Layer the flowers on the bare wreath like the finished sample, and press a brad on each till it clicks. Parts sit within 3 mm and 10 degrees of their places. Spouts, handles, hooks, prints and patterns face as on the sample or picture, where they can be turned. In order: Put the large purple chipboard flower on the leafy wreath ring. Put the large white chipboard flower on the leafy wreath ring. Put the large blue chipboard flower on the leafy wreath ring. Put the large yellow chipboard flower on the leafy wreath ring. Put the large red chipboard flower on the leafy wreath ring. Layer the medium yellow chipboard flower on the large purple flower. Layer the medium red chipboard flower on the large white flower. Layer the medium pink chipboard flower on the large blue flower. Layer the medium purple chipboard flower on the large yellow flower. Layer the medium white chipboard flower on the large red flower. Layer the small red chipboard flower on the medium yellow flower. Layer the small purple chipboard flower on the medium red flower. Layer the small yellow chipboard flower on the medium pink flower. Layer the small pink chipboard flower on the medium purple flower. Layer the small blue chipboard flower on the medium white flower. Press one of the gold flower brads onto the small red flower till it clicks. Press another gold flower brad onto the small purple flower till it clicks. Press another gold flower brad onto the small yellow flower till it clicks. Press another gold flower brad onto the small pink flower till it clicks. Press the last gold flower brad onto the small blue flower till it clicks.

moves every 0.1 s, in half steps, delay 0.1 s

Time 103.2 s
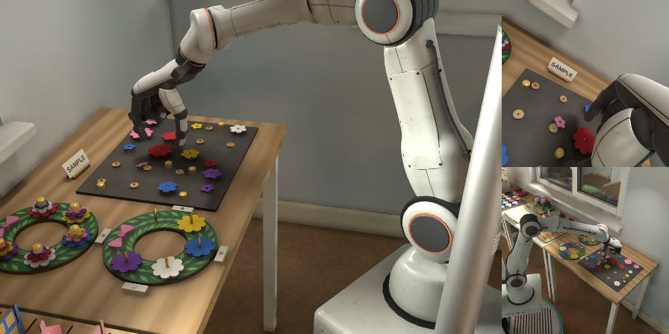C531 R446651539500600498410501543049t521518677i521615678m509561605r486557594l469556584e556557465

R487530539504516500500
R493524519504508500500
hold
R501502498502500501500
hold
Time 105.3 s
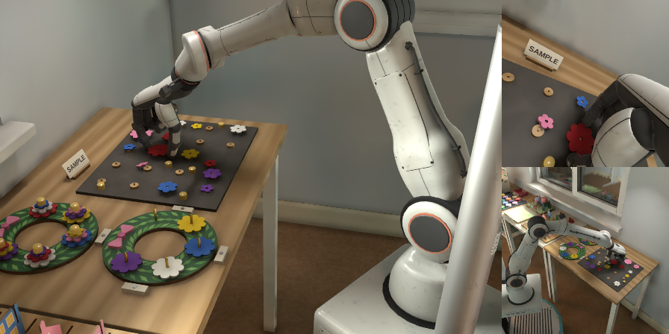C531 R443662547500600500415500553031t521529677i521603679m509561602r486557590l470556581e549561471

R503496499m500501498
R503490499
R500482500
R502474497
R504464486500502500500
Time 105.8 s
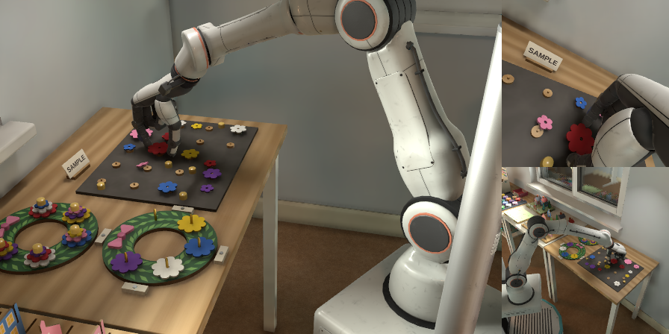C531 R443660547500600500415500553032t521529677i521602678m509562599r486558588l469557580e549561471

R506456469500508500500
R509456445500520500500
R511462425500528500500
R510470415500532500500
R511480414501534498500
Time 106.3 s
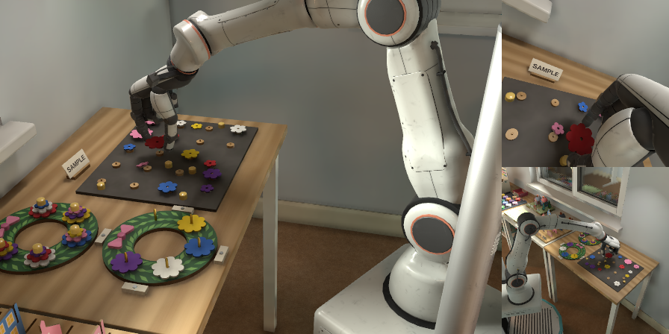C531 R445650533499600500425500566032t521529677i521602678m509562599r486558588l469557580e556556462

R513484410501534498500
R512488408499534497500
R513492406498534499500
R513498406498534499500
R514500404499534497500
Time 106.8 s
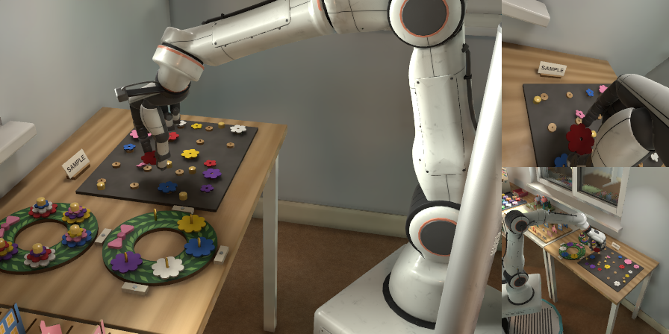C531 R448647509499600500450499587032t521529677i521602678m509562599r486558588l469557580e563553451

R512506408499534497500
R512510416497530498500
R509514433497522498500
R507516453498514496500
R504516473498508496500
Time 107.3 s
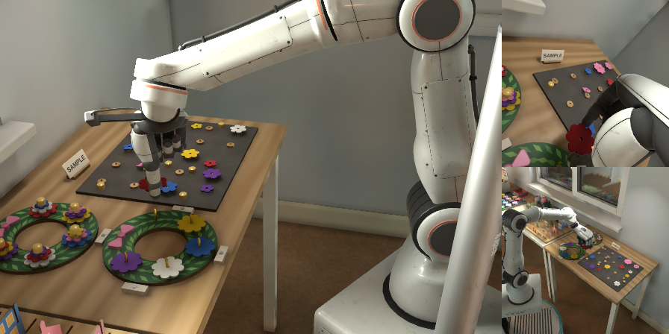C531 R450649487499600501475499597032t521529677i521602678m509562599r486558588l469557580e563552446

R504510489
R504502498498500499500
hold
hold
R501502491
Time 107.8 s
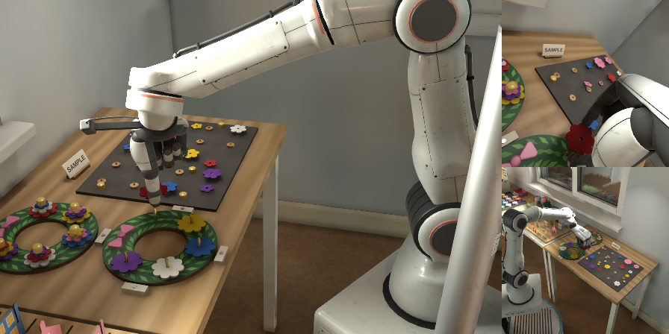C531 R451651485500600500477500597032t521529677i521602678m509562599r486558588l469557580e562553446

R503504483
R505506480
R504508481
R503510488
R503514495
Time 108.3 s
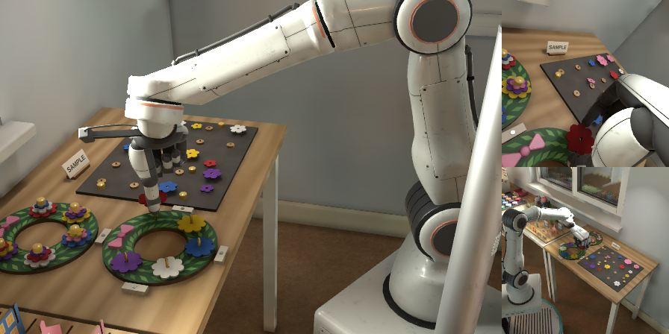C531 R451652480500600500477500597032t521529677i521602678m509562599r486558588l469557580e561553445

R503514499
R502514501
R502514501
R503514499
R503516499
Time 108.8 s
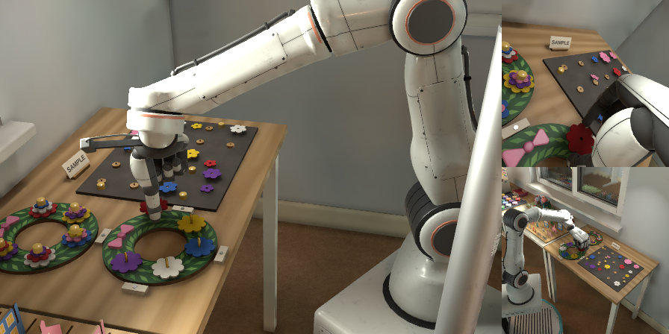C531 R451657480500600500477500597032t521529677i521602678m509562599r486558588l469557580e560553445

R502520501
R502520501
R502518501
R500514500
R500512500
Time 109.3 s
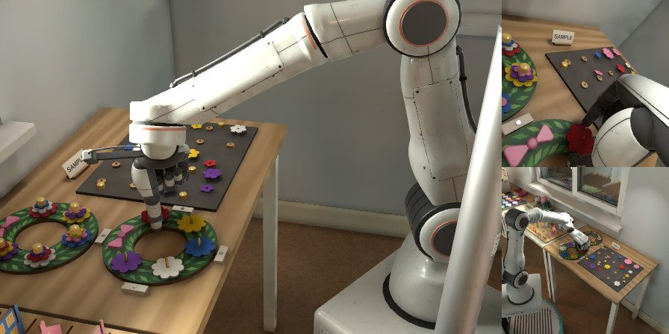C531 R451662480500600500477500597032t521529677i521602678m509562599r486558588l469557580e558554445

R503506499
Rt501505500m500500499l501500499
hold
R502498501
Rt501503499i500496499
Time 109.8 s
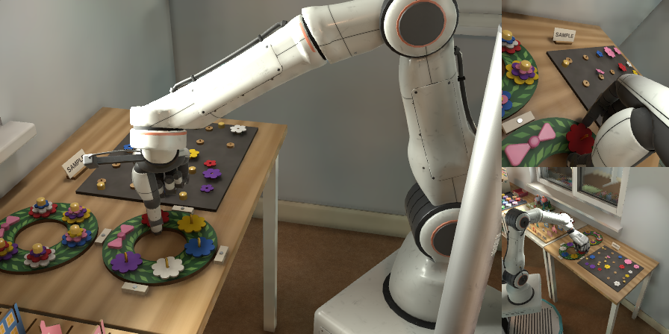C531 R451664480500600500477500597032t522529677i521602678m509562598r486558588l470557579e557554445

Rt500501500i500499500
Rt500499500i500501500
Ri500502500
Rt500498500i500502500
Rt500497500i500502500
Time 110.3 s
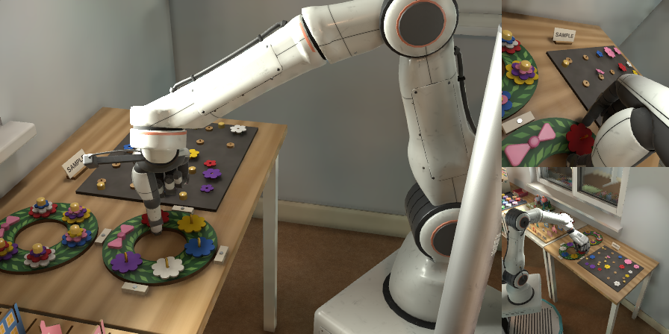C531 R451664480500600500477500597034t522528677i521604678m509562598r486558588l470557579e557554445

Rt500495500i500506500m500500501r500500501l500500501
Rt500497500i500505500m500500504r500500503l500499502
Ri500503500m500500505
Rm500500505r500500503l500500502
R502496501m500500503r500500503l500500502
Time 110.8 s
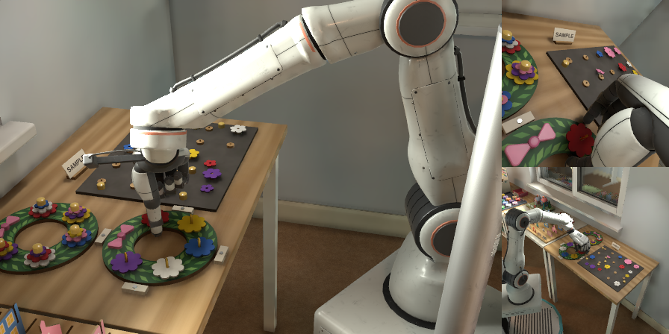C531 R451664480500600500477500597041t522524677i521610678m509562602r486558590l469556581e557554445

R502488501m500500502l500500502
R503480506l501500502
R506470522r500500501l501500502
R508464542l501499501
R513466570500502500500l500499501
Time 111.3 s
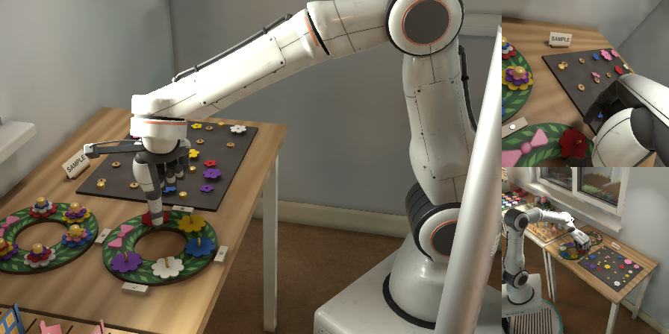C531 R452659483500600500477500597041t522524677i521610678m509562605r486558593l470556584e559553446

R518474589
R519480602500504500500
R520484604
R519490606502504501500
R519494606
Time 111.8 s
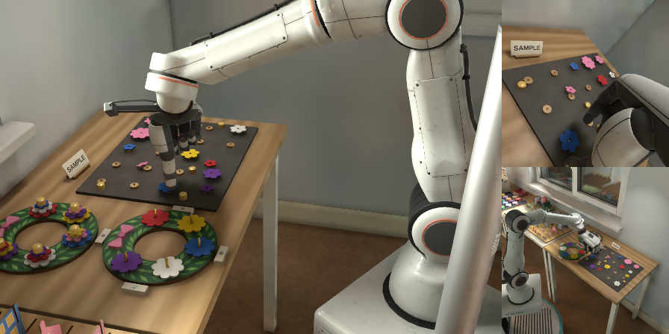C531 R456653509500600499479501598041t522524677i521610678m509562605r486557594l469555585e562553450

R521498607502504501500
R521502607
R518508596
R515512581504502500500
R512516555
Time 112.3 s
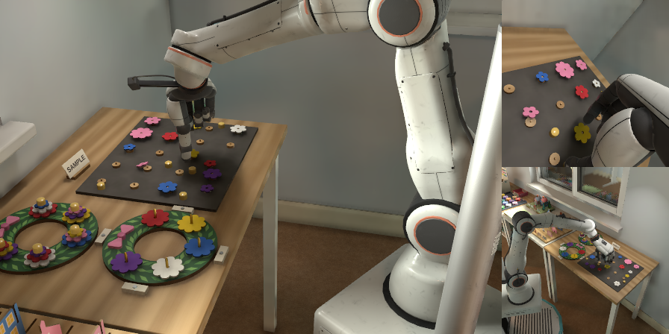C531 R461654536500600498481502598041t522524677i521610678m509562605r486557594l469555585e558554457

R507516532502502501500
R504510514502502501500
hold
hold
hold
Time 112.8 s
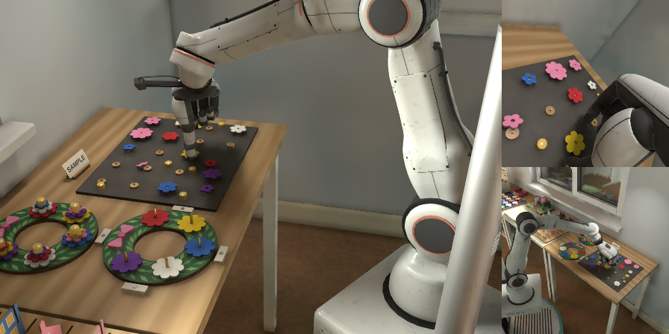C531 R462657542500600499482501598041t522524677i521610678m509562605r486557594l469555585e556556460

R503510499t500504500i501496500
R503522499t500506500i501494500
R503526499t500506500i500494500
R503520499t500506500i500494500
R503510499t500505500i500494500
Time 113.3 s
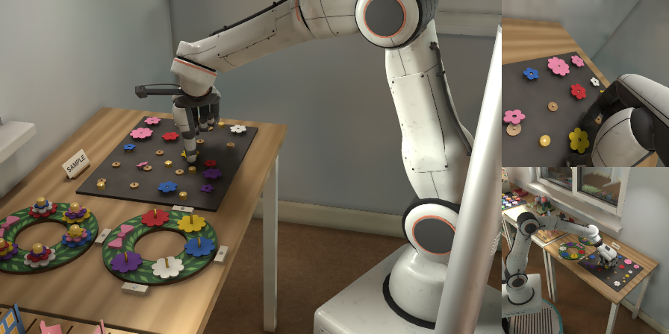C531 R462662542500600500482500598032t522529677i522604678m509562605r486557594l469555585e555556461

Rt500505500i500494500
Rt500506499i500493499
Rt500506499i500493499
Rt500506500i500494500
hold
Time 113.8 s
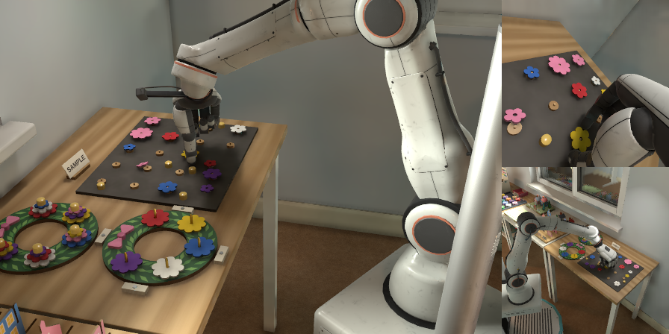C531 R463662542500600500482500598023t522534677i522596678m509562605r486557594l469555585e554556461

R502498501t500501500i500499500
Rt500503499i500497499m500500499r500500499l501500499
Rm500500497r500500497l501501497
R501498498t500505499i500495499m500500495r500500496
R501496498r500500496l500501497
R503492499
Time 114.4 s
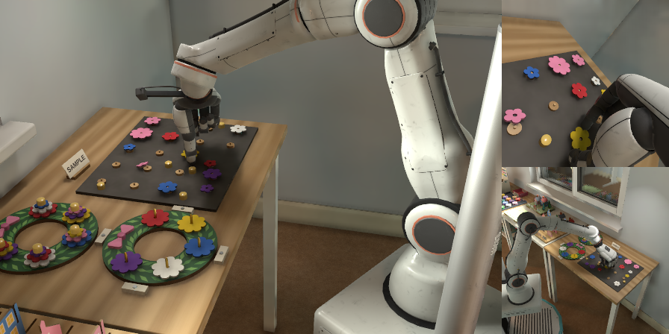C531 R462662542500600500482500598021t521536677i522595678m509562601r486557590l470556582e554556461

R503484499m500500498r500501498l500500498
R502478497
R498470483
R494466466500496500500
R489466440500488500500
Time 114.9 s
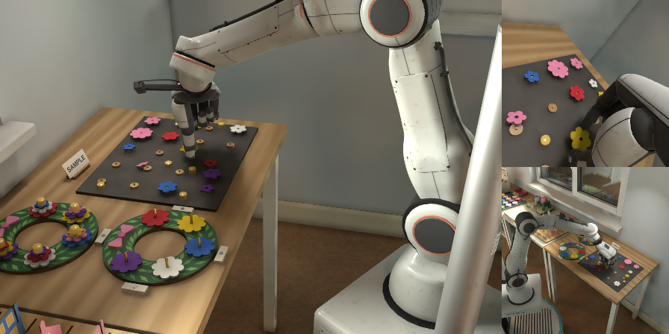C531 R462657540500600500482500598021t521536677i522594678m509562599r486558588l470556580e556556459

R487470419500482500500
R485476403500478500500
R483482398500474500500
R482486399498472499500
R482490399497472501500
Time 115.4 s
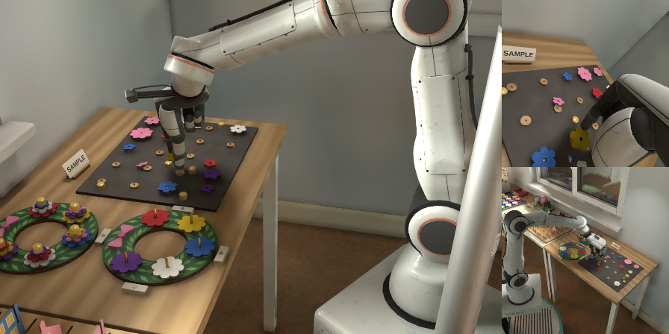C531 R457651516500600501463499593021t521536677i522594678m509562599r486558588l470556580e565552451

R483492398497472501500
R483494398497474501500
R483496395496474500500
R483498398497474498500
R483500398498472499500
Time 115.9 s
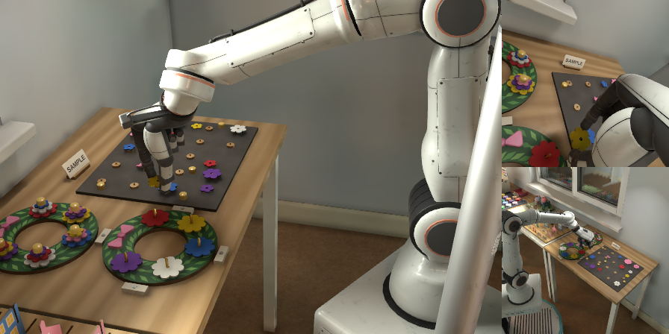C531 R452649488500600501441499581021t521536677i522594678m509562599r486558588l470556580e572551446

R481502398497472501500
R482504399497472501500
R482506399497474501500
R484508412496478500500
R487512423496482500500
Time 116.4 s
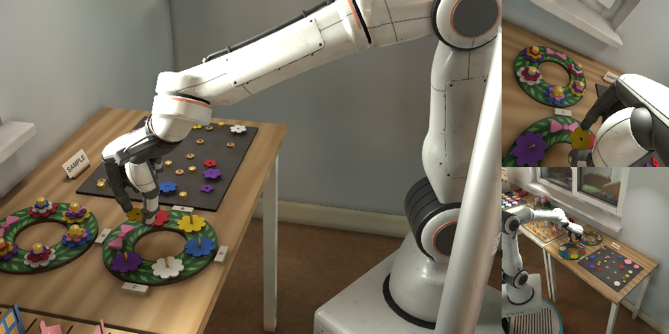C531 R446650461500600502423499564021t521536677i522594678m509562599r486558588l470556580e573551444

R491514448497488501500
R495514469
R498510487497498501500
hold
hold
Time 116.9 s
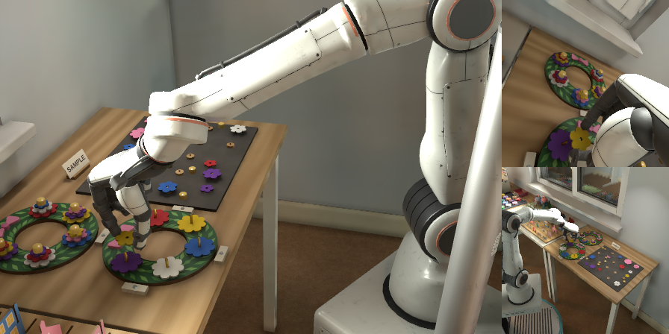C531 R444653451500600501419500558021t521536677i522594678m509562599r486558588l470556580e571551443

hold
R500498493
R499500486
R498502483
R499506486
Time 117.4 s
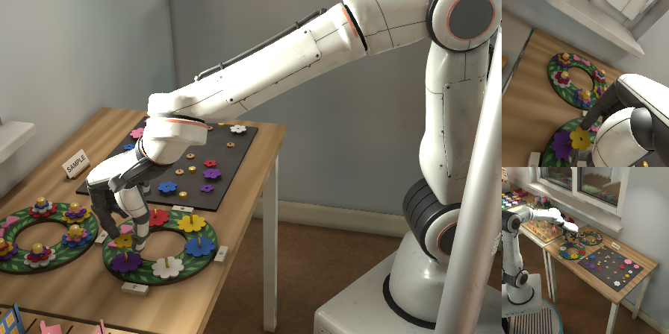C531 R444653449500600500419500558021t521536677i522594678m509562599r486558588l470556580e570551443

R500506493
R500506496
R501506498
R502508501
R502510501
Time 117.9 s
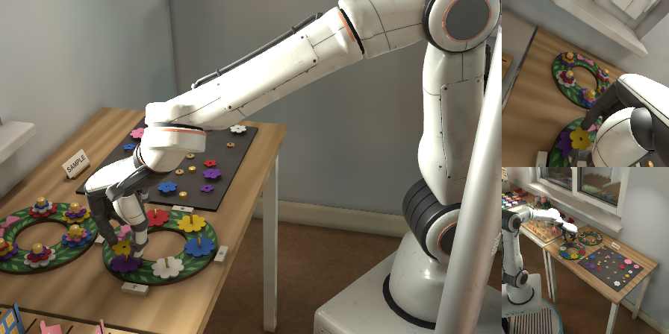C531 R443655447500600500419500558021t521536677i522594678m509562599r486558588l470556580e569551443

R502512501
R500514500
R500516500
R503516499
R503514499
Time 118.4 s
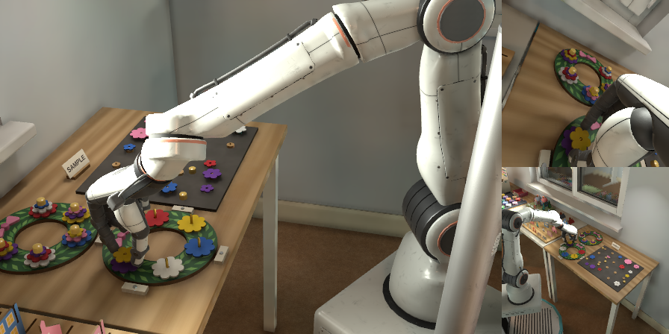C531 R443660447500600500419500558021t521536677i522594678m509562599r486558588l470556580e567552443

R502508501
hold
hold
R502498501t500504499i500497499r500500499
Rt500501500i500499500r500500499
Rt500499500i500501500r500500501
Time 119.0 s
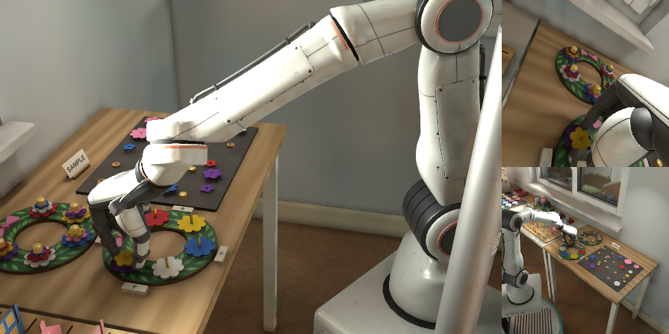C531 R443661447500600500419500558021t521536677i522594678m509562599r486558588l470556579e566552443

Rt500498500i500501500r500500501
Rt500498500i500502500
Rt500497500i500503500
Rt500495500i500506500m500500501l500500501
Rt500491500i499511500m500500503r500500503l500500502
Rt500493500m500499504l500500502
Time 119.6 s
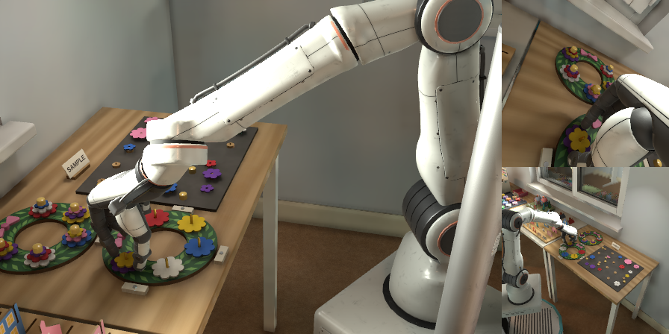C531 R443661447500600500419500558027t521532677i522599678m509562599r486558588l470556580e566552443

Rm500499504r499500503l500500502
Ri500501500m500500504r499499503l500500502
Rl501500502
R502496501
R501490503l501499501
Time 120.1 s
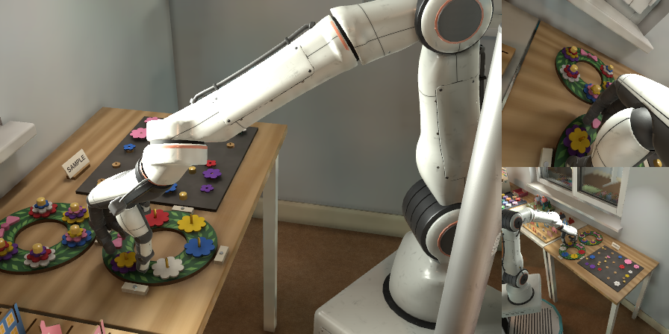C531 R443661447500600500419500558038t521525677i521608678m509562605r486557593l469556583e566552443

R502482508l500499501
R504478525500502500500
R503478546
R503480571500504500500
R503480590500506500500
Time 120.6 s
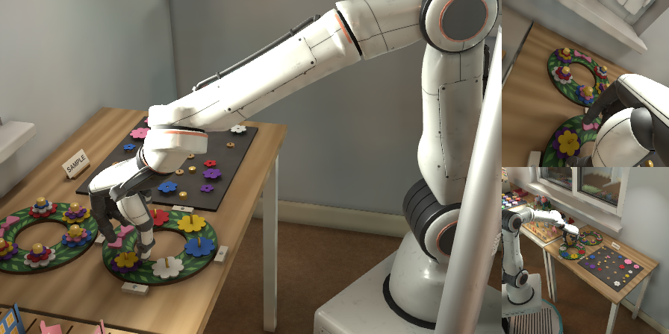C531 R444657452500600500419500559039t521525677i521608678m509562605r486557594l469555584e569551443

R503484601500508500500
R506488605500510500500
R507492604502510501500
R506492605502510501500
R503492606502510501500
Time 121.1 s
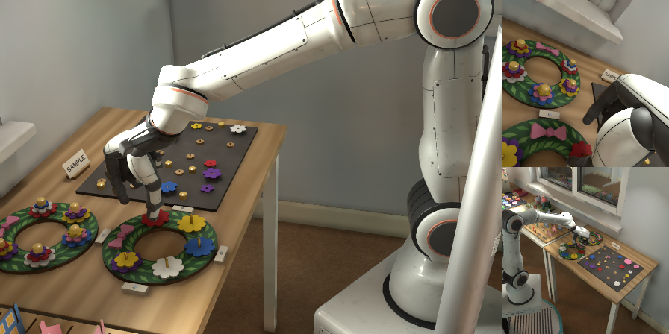C531 R445654478500600499424501564039t521525677i521608678m509562605r486557594l469555584e569551446

R504494604502510501500
R505496603503510499500
R507496604503512499500
R506498605502512501500
R505498607503510502500
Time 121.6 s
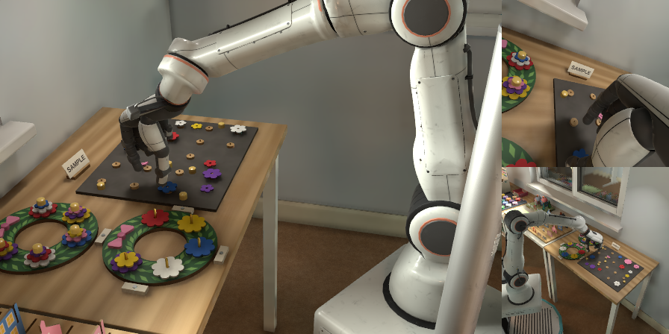C531 R446652506501600499430501571039t521525677i521608678m509562605r486557594l469555584e563553451

R504500604503510502500
R503500601502510501500
R503502601503510499500
R505502603503510499500
R505504603502510501500
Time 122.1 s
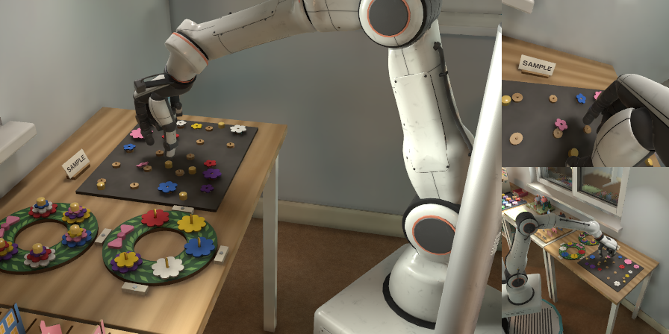C531 R447653535500600499437501577039t521525677i521608678m509562605r486557594l469555584e555556461

R506506601503510502500
R506508589503508502500
R502508575502506501500
R502510552502504501500
R502512532
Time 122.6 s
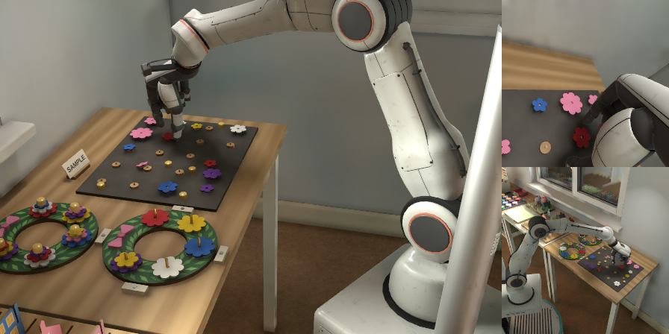C531 R448655561500600499443501582039t521525677i521608678m509562605r486557594l469555584e547562473

R502506513
R501500503
hold
hold
hold
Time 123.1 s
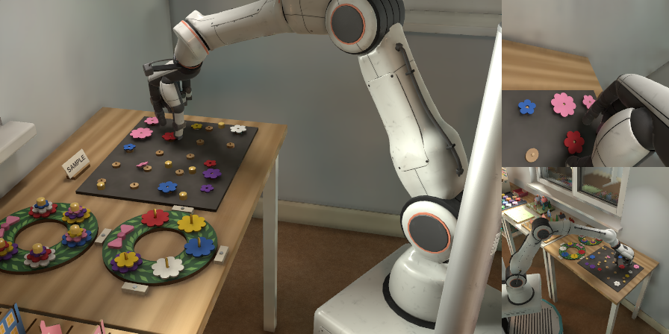C531 R448657565500600499443500582039t521525677i521608678m509562605r486557594l469555584e546564475

R500510500t500504500i500496500
R500520500t500506500i500494500
R501526498t500506500i500494500
R501520498t500506500i500494500
R503512499t500505500i500494500
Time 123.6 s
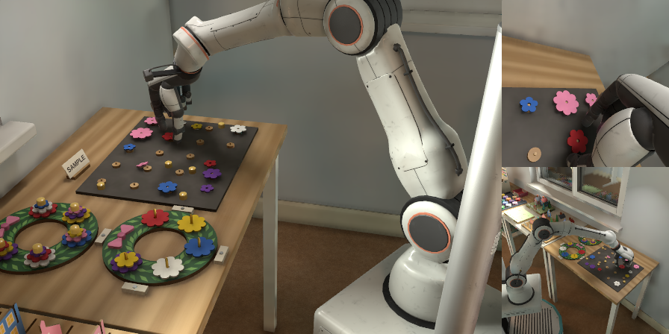C531 R448661565500600499443500582031t521530677i521603678m509562605r486557594l469555584e545564476

Rt500505500i500494500
R503500499t500505500i500494500
Rt500505500i500493500
Rt500506500i500493500
Rt500502499i500496499
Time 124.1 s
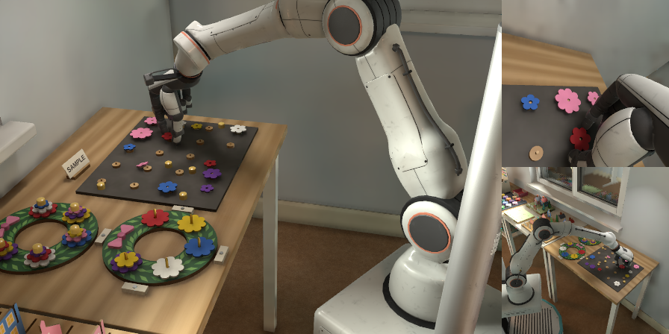C531 R448662565500600500443500582022t521536677i521596679m509562605r486557594l469555584e545565476

R503500499t501505498i501494498m500500498r500500498l501501499
Rm500500496r500501496l501501497
Rm500500495r500500496l501501497
R501496498t500504500i500495499m500500496r500501496l500500497
hold
